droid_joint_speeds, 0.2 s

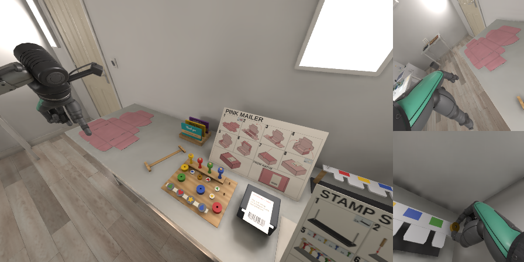R joints 92 86 -106 62 89 -37 16, 453 -718 129, 2 0 -100, 82 -58 1, 9, tips 15 29 124, 15 62 126, 7 44 71, -10 40 62, -21 39 56. L joints 112 85 -90 116 60 -106 88, 427 451 328, 1 0 -100, -42 -91 -1, 96, tips 15 12 123, 24 -106 124, 6 -107 125, -10 -40 66, -21 -39 59. Torso joints 297. Base. Head 9 31. Camera 121 13 568, 80 13 -58, 15 -99 -1

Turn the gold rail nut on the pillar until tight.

[0.03, -0.04, 0.00, 0.23, -1.07, -0.35, 1.70, 1.00, 0.000, 0.000, 0.000, 0.000, 0.000, 0.000, 0.000, 0.000, -0.005, 0.000, 0.000, -0.006, -0.002, -0.002, -0.007, 0.00, 0.00, 0.00, 0.00, 0.00, 0.00, 0.00, 0.00, 0.000, 0.000, 0.000, 0.000, 0.000, 0.000, 0.000, 0.000, 0.000, 0.000, 0.000, 0.000, 0.000, 0.000, 0.000, 0.000, 0.000, 0.000, 0.00, 0.00, 0.00]
